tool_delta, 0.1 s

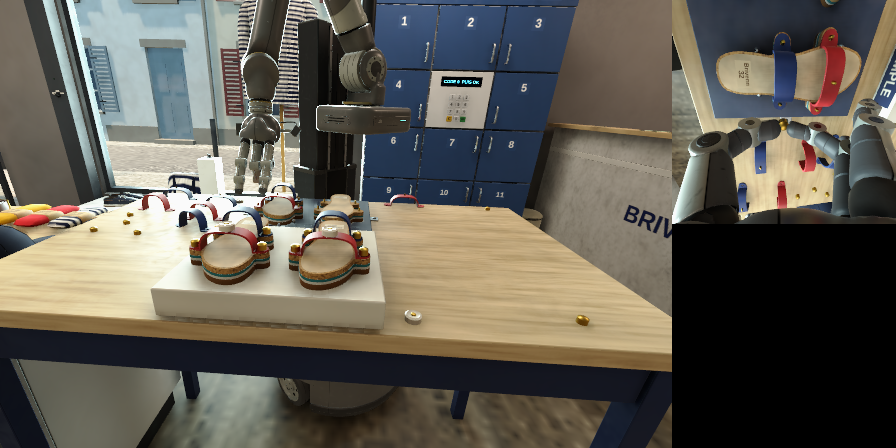R -192 199 814, -1 99 -14, -6 -14 -99, 6, tips 0 -16 158, 30 103 173, 0 13 161, -30 95 176. Base. Camera 284, 1 36 93, 100 -3 0

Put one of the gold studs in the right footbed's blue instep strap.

R506498508500500500494t500507496i500505497m500490494r500500500 B500500500
